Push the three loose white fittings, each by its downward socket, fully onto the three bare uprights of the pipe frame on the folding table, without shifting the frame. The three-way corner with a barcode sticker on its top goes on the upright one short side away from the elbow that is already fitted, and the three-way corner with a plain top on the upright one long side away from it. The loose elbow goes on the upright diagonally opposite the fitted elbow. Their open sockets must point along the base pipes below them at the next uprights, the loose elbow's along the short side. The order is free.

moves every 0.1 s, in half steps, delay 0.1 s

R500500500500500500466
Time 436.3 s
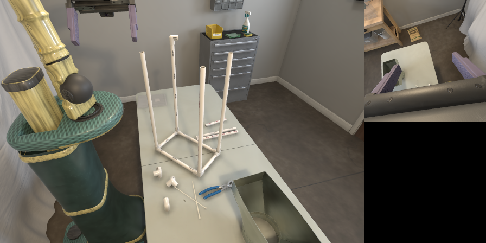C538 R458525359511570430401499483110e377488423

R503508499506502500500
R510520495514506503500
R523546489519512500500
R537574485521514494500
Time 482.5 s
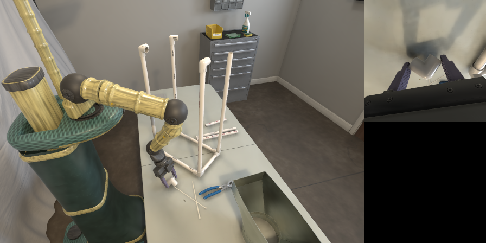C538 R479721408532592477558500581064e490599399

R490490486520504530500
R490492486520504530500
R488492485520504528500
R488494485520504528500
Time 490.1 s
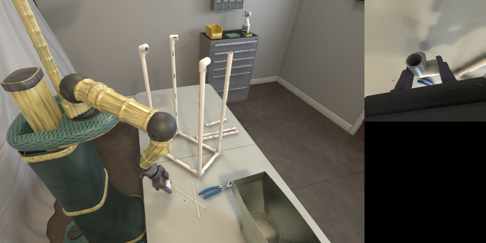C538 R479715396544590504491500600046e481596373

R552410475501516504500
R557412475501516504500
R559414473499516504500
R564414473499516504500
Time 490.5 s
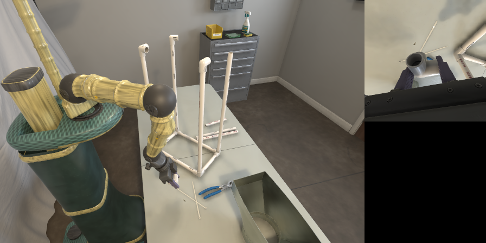C538 R491696391542591499503500600046e482571374

R564414473501514504500
R564414473501514504500
R564412473501512504500
R563412477501510504500
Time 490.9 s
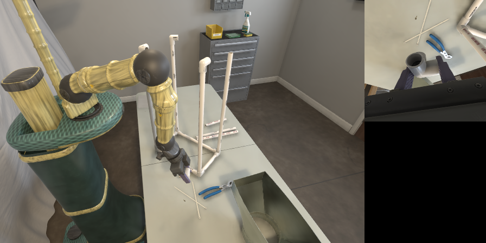C538 R504677385538592495514500599046e478548379

R560412478499510502500
R559410480499508502500
R557410481501506504500
R556408485501504503500
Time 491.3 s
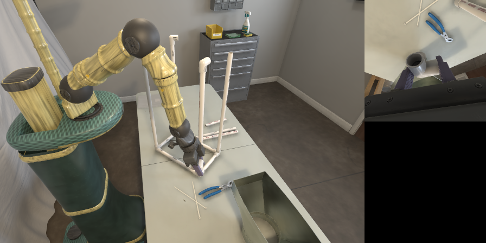C538 R518658380536593493520500598046e472531387

R555406487499502502500
R554404490
R552402496499500502500
R549402499501496503500
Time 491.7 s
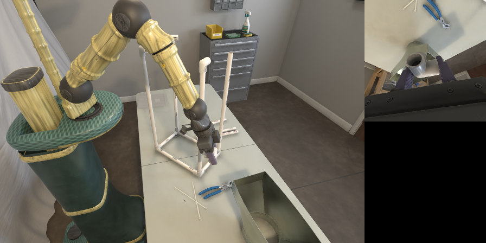C538 R529637378534594493521500598046e466520394

R547402503500494500500
R544400506500492500500
R540400513500488500500
R538398519500486500500
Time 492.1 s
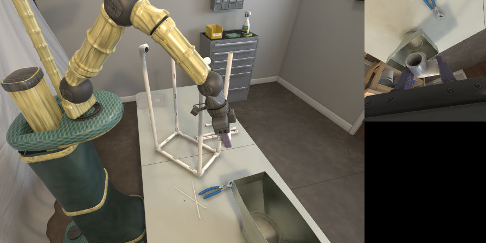C538 R540615379534594495516500599046e461513399

R534400526500482500500
R531400533501480498500
R527402540499478497500
R522404547499476497500
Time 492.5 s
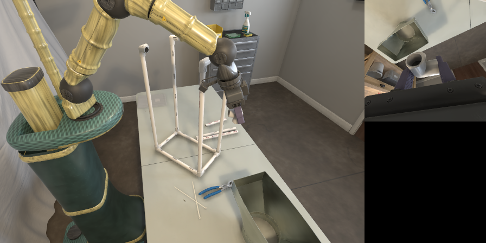C538 R547593385535594499503500600046e457509402

R519406557501472496500
R515410564501470496500
R512418571501468496500
R510422579501466496500
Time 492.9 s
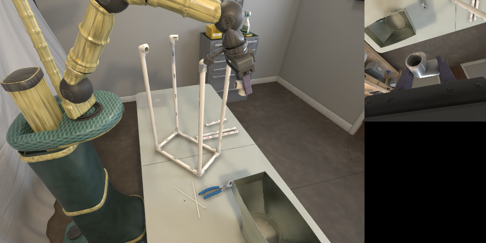C538 R551573398536593507481500598046e454506404

R505430586501466496500
R501436593501466496500
R499446599503466497500
R497454604503466497500
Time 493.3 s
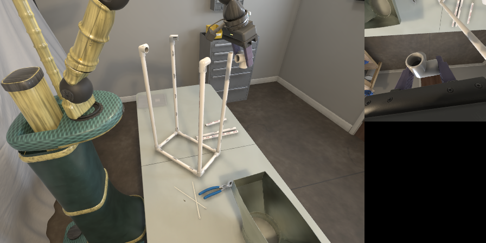C538 R552558417536592517456500590046e453504408

R496466606503466497500
R495474610503466497500
R494486612503468497500
R495496610503472497500
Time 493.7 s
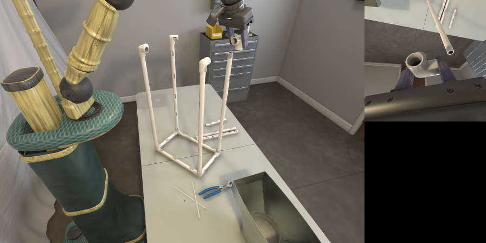C538 R551551441532591528435500576046e455505414

R494508601503476497500
R494518587503482499500
R498528563503488499500
R499530540503492499500
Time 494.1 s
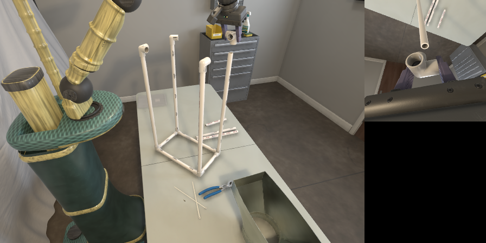C538 R550554462528590534423500564046e458508421

R498520518
R498506506500498500500
R500498500
hold
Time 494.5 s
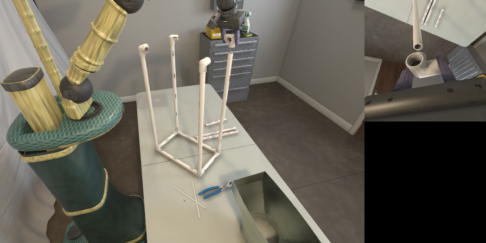C538 R550558466528589536421500562046e459509422

R501500498
R497508497
R496516494
R497518495
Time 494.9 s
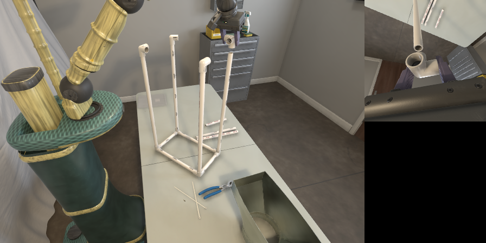C538 R550559465528589536421500562046e459509422

R499516497
R501514498
R498510499
R498506499
